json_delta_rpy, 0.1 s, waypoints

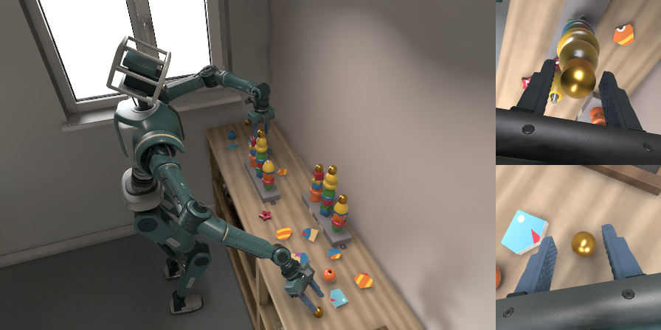R 443 -767 73, 45 -54 -72, -77 -64 0, 49. L 500 -63 288, 0 0 -100, 98 20 0, 47. Base. Camera 59 -1300 1166, 22 75 -63, 95 -31 -3

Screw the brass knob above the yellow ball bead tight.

{"right": {"position": {"x": 0.4, "y": 0.0, "z": 0.7}}, "left": {"position": {"x": -0.1, "y": -0.1, "z": 0.2}, "rotation": {"roll": 0.0, "pitch": 0.0, "yaw": 2.8}}}
